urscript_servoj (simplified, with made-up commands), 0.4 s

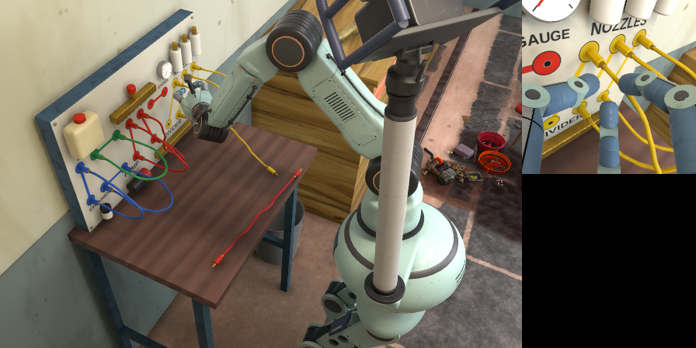R joints -8 31 113 -120 61 -99, 616 -104 1075, 71 -67 -21, -70 -65 -30, 20, tips 0 -18 147, 16 9 147, -16 9 147. Torso joints 289. Base. Camera -132 911 1948, 32 -64 -70, -89 -45 1
servoj([-0.1390, 0.5358, 1.9676, -2.0886, 1.0727, -1.7241])
rq_move(219)
set_thumb([0.000, -0.018, 0.147])
set_index([0.016, 0.009, 0.147])
set_middle([-0.016, 0.009, 0.147])
set_torso([0.289])
set_base([0.000, 0.000, 0.0000])

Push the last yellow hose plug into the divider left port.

servoj([-0.2420, 0.5775, 1.9176, -1.7258, 1.3271, -1.5007])
set_index([0.015, 0.009, 0.147])
